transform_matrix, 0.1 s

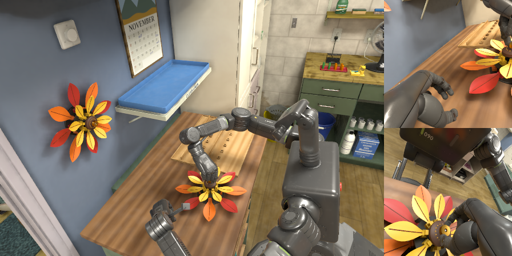R 447 41 99, 0 0 -100, -91 42 0, 7, tips 15 31 124, 16 63 125, 7 44 64, -10 41 57, -21 40 52. L 533 249 63, -8 -37 -93, -78 60 -17, 26, tips 15 -26 124, 24 -68 126, 6 -67 125, -10 -40 66, -21 -39 60. Base. Camera 145 752 920, 38 -73 -57, -90 -42 -6
right matrix: -0.417 -0.909 0.003 0.447 -0.909 0.417 -0.004 0.041 0.003 -0.004 -1.000 0.099; gripper: 0.007; thumb: 0.015 0.031 0.124; index: 0.016 0.063 0.125; middle: 0.007 0.044 0.064; ring: -0.010 0.041 0.057; little: -0.021 0.040 0.052
left matrix: -0.620 -0.780 -0.083 0.533 -0.707 0.602 -0.371 0.249 0.339 -0.171 -0.925 0.063; gripper: 0.026; thumb: 0.015 -0.026 0.124; index: 0.024 -0.068 0.126; middle: 0.006 -0.067 0.125; ring: -0.010 -0.040 0.066; little: -0.021 -0.039 0.060
base: 0.000 0.000 0.000

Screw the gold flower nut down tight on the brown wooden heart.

right matrix: -0.789 -0.614 0.003 0.447 -0.614 0.789 0.002 0.041 -0.004 0.000 -1.000 0.098; gripper: 0.000; thumb: 0.016 0.044 0.121; index: 0.017 0.051 0.121; middle: 0.007 0.045 0.063; ring: -0.010 0.042 0.056; little: -0.021 0.041 0.052
left matrix: -0.620 -0.780 -0.083 0.534 -0.708 0.602 -0.369 0.249 0.338 -0.170 -0.926 0.063; middle: 0.006 -0.068 0.125; ring: -0.010 -0.040 0.067
